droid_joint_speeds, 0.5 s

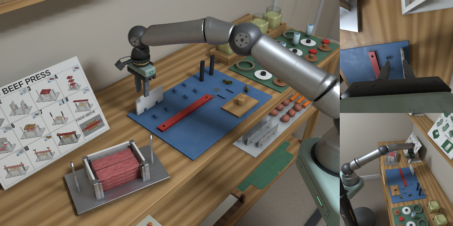R joints 44 64 25 45 -23 75 -63, 626 -398 131, 1 1 -100, 60 -80 -1, 34. Torso joints 582. Base. Camera 624 676 892, -7 -77 -63, -99 10 -1

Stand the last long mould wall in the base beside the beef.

[0.09, 0.09, -0.02, -0.19, -0.02, 0.09, -0.26, 0.69, 0.000, 0.000, 0.000, 0.000]
